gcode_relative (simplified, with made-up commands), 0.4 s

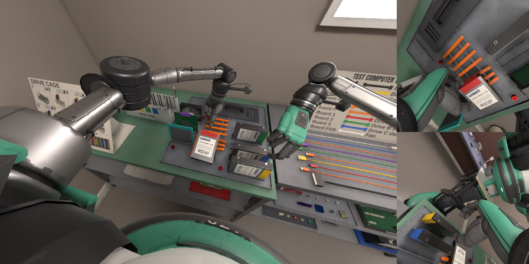R 381 -138 201, -2 34 -94, -100 -3 1, 44, tips 15 17 124, 23 76 126, 7 77 126, -10 40 66, -21 39 60. L 503 87 119, -71 14 -69, -71 -11 70, 31, tips 15 -15 125, 16 -79 126, 7 -43 74, -10 -40 66, -22 -39 60. Base. Head 17 49. Camera 88 22 563, 61 19 -77, 28 -96 -1

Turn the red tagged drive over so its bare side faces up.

T1 G91 G1 X0.0 Y0.0 Z0.0 A0.0 B0.0 C0.0 S44.6
T2 G91 G1 X-0.2 Y-0.1 Z-15.4 A0.0 B0.0 C0.0 S30.9
